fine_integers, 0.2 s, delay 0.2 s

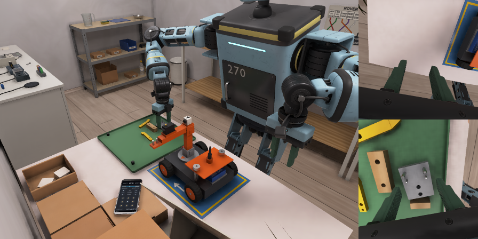R 294 -329 835, 0 0 -100, -99 -17 0, 63. L 362 335 1048, 0 1 -100, -2 -100 0, 42. Base. Camera 945 579 1517, -55 -66 -51, -76 65 -2
29401,-32858,83501,24011,-20257,-83,6292,36168,33530,104753,-31364,318,40,4214,0,0,0

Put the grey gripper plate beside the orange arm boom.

29418,-32738,81776,24024,-20276,48,6292,36200,33554,104840,-31366,297,27,4214,-4,12,3
